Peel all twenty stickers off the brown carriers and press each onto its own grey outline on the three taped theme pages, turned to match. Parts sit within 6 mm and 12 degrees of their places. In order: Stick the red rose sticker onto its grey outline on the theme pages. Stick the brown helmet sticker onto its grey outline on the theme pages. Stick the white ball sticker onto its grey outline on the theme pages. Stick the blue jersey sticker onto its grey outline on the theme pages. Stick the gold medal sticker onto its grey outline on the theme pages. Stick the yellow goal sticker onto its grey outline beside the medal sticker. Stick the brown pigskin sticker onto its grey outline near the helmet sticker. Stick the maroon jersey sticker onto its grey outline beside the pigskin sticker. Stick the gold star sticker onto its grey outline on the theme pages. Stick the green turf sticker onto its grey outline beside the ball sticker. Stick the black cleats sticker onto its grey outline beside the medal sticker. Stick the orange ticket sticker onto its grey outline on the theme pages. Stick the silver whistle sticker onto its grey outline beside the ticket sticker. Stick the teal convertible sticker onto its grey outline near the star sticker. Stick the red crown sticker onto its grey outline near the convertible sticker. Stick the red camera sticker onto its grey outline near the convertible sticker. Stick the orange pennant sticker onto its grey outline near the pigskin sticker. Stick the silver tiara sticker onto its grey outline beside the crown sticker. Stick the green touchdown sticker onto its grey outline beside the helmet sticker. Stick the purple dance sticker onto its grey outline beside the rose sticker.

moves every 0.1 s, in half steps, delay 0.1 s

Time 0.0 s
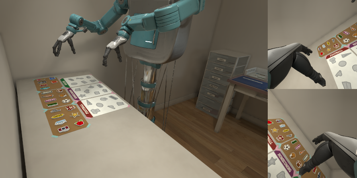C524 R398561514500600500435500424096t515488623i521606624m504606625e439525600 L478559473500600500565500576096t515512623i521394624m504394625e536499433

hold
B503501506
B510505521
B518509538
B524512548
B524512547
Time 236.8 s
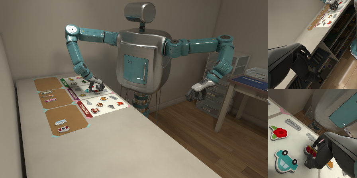C524 R444632522500600501591500541018t517524607i518569608m506545563e398535552 L592600448500600500595500532028t516483607i516424607m506456575e645530513

R500510500
R500506500
hold
hold
R500502500t500504499i500495499e502496494
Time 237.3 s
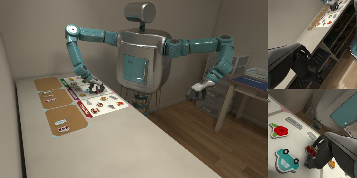C524 R444634522500600500591500541018t517524606i518569608m506545563e399534549 L592600448500600500595500532028t516483607i516424607m506456575e645530513

R500500500t499500500i500499500
Rt500499500i500501500
R500498500t500498500i500502500
R500492500t500497500i500503500
R498486499t500497500i500503500
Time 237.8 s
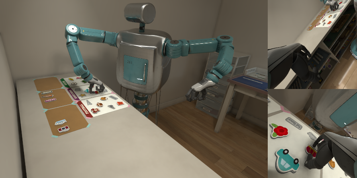C524 R444634522500600501591500541019t517523606i517570608m506545563e399534549 L592600448500600500595500532028t516483607i516424607m506456575e645530514

R496484499m500499504
R491488497t499499500i499502500m500498507
R476496490i499501500m500499509
R464506483
R474512489m500501504
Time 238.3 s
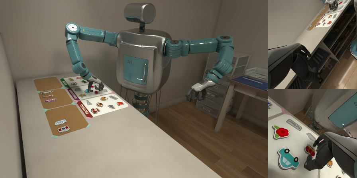C524 R442631521500600500591500541023t517520606i517574608m506543569e398532551 L592600448500600500595500532028t516483607i516424607m506456575e645530514

R491514497
Rm500500502
Rm500500501
R498504499
hold
R500502500
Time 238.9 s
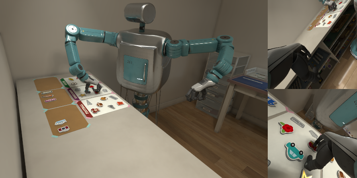C524 R438633519500600501591500541023t516520606i516574607m506543574e398534550 L592600448500600500595500532028t516483607i516424607m506456575e645530514

R500492500
R500482500
R500482500
R500492500
hold
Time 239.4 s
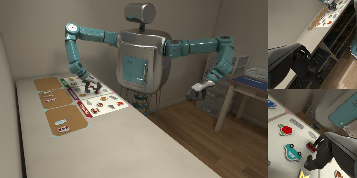C524 R438630519500600500591500541023t516520606i516574608m506543574e398532552 L592600448500600500595500532028t516483607i516424607m506456575e645530513

hold
R487480514500520500500t500497500i500503500
R470460532500544500500e479466586
R455444550500566500500e478460636 Le500496500
R448440558500578500500e487474665
R463454546500564500500
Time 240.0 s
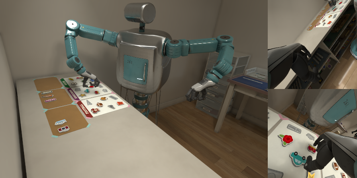C524 R432622525499600500599500513027t516518606i516577608m506543574e394527569 L592600448500600500595500532028t516483607i516424607m506456575e645530513

R477472530500542500500
R480482521502530501500e507522583
R480482521500530500500e511542589
R479480524501530498500e518566600
R481480523501528498500e528616601
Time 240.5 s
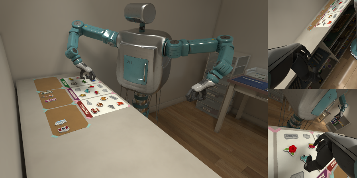C524 R425614534500600500595500470028t516517606i516577608m506543574e396531600 L592600448500600501595500532028t516483607i516424607m506456575e645530513

R485484518500524500500e544668585
R484488516501526503500e554664557
R483488517502526501500e549610536
R485488520502526501500e541564529
R483488519502526501500e536548523
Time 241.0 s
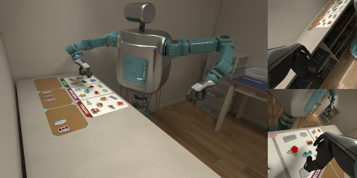C524 R420609539501600499585499447028t516517606i516577608m506543574e407566619 L592600448500600500595500532028t516483607i516424607m506456575e645530513

R483486519502526501500e534540518
R483486519500528500500
R470478532500546500500
R454470552500572500500
R452472558500576500500
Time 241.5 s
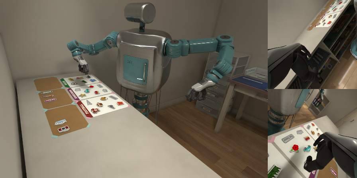C524 R414605546500600500565499424028t516517606i516577608m506543574e418577626 L592600448500600500595500532028t516483607i516424607m506456575e645530513

R460478548502564501500
R470488530502546501500
R481496519500528500500
R490498511500514500500
hold
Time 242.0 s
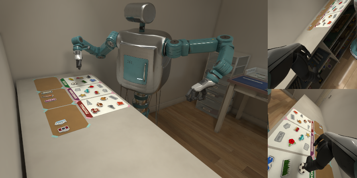C524 R405600557500600499518499402028t516517606i516577608m506543574e432584633 L592600448500600500595500532028t516483607i516424607m506456575e645530513

hold
hold
B502501494
B504502480
B507503464
